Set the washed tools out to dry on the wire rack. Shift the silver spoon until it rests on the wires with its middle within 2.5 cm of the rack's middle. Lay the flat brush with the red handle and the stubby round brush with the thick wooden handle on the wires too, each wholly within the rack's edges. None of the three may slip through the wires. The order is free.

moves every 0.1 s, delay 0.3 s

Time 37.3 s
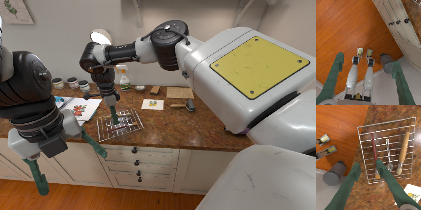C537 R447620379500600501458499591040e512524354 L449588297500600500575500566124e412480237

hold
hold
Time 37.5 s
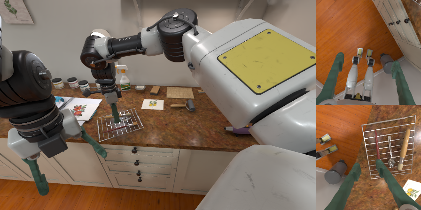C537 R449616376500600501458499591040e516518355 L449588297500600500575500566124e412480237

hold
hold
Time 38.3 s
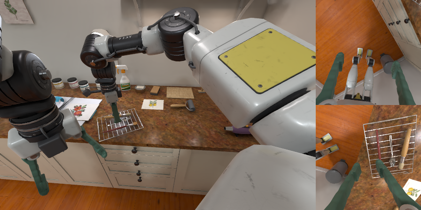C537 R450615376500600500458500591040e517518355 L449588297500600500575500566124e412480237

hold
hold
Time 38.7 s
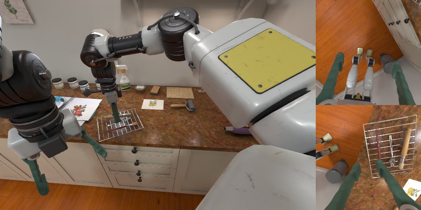C537 R450615376500600500458500591040e517518355 L449588297500600500575500566124e412480237

done
